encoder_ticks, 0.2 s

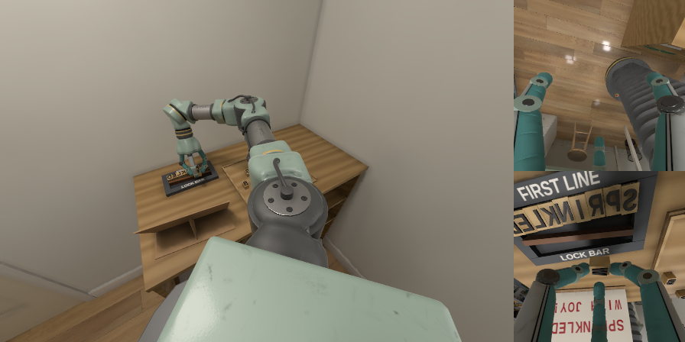R joints 86 70 -93 73 -113 115 -40, 430 -508 924, -20 24 -95, -98 -11 18, 30, tips 0 -24 146, 21 13 147, -18 10 146. L joints 103 39 -82 115 -117 124 -55, 424 161 1088, 0 0 -100, 0 -100 0, 142, tips 0 82 147, 71 -41 147, -71 -41 147. Torso joints 375. Base. Head -74 43. Camera 49 -82 1415, 20 -70 -68, -96 -27 0
3021,2841,994,2876,763,3353,1590,30,0,-24,146,21,13,147,-18,10,146,3219,2491,1112,3357,711,3461,1421,142,0,82,147,71,-41,147,-71,-41,147,375,0,0,2048,1205,2538

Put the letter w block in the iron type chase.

3034,2750,958,2756,752,3395,1410,15,0,-22,146,18,9,145,-17,10,145,3218,2491,1113,3360,711,3461,1424,142,0,82,147,71,-41,147,-71,-41,147,376,0,0,2048,1206,2538
